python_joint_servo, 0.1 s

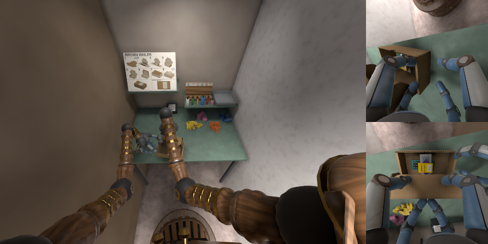R joints -54 31 42 91 -25 -105 -22, 687 4 189, 15 -4 -99, 87 47 11, 61, tips 0 -65 179, 63 0 179, 0 16 172, -13 0 172. L joints 4 24 1 69 32 -104 -62, 679 149 64, -13 -54 -83, -51 76 -41, 80, tips 0 50 179, 50 0 178, 0 -50 179, -50 0 179. Torso joints 530. Base. Head -8 47. Camera 113 -10 973, 67 -10 -74, -14 -99 0
right.servo_j([-0.942, 0.544, 0.737, 1.589, -0.444, -1.837, -0.389])
right.gripper.move(0.061)
right.move_thumb(0.000, -0.065, 0.179)
right.move_index(0.063, 0.000, 0.179)
right.move_middle(0.000, 0.016, 0.172)
right.move_ring(-0.013, 0.000, 0.172)
left.servo_j([0.076, 0.425, 0.024, 1.209, 0.554, -1.809, -1.085])
left.gripper.move(0.080)
left.move_thumb(0.000, 0.050, 0.179)
left.move_index(0.050, 0.000, 0.178)
left.move_middle(0.000, -0.050, 0.179)
left.move_ring(-0.050, 0.000, 0.179)
torso.move(0.530)
base.move(0.000, 0.000, 0.000)
head.move(-0.145, 0.828)

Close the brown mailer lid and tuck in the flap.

right.servo_j([-0.979, 0.500, 0.737, 1.614, -0.434, -1.819, -0.357])
right.gripper.move(0.062)
right.move_index(0.063, 0.000, 0.180)
left.servo_j([0.074, 0.412, 0.020, 1.219, 0.538, -1.788, -1.084])
left.gripper.move(0.065)
left.move_index(0.044, 0.008, 0.178)
left.move_middle(-0.005, -0.041, 0.177)
left.move_ring(-0.049, 0.000, 0.179)
torso.move(0.529)
